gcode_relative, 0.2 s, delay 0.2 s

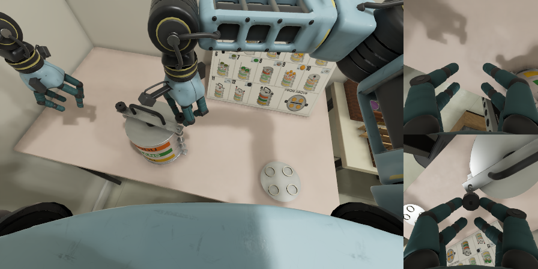R 359 39 219, 0 0 -100, 78 63 0, 23, tips 19 -19 131, 19 20 131, -19 13 130, -19 -14 130. L 441 401 161, 0 0 -100, 25 -97 0, 37, tips 19 26 131, 19 -26 131, -19 -27 131, -19 26 131. Base. Head 0 63. Camera 117 2 575, 45 0 -89, 0 -100 0

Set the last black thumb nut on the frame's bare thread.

T1 G91 G1 X-0.3 Y0.0 Z-6.6 A-0.2 B0.1 C0.0 S8.6
T2 G91 G1 X0.0 Y0.0 Z0.0 A0.0 B0.0 C0.0 S36.2
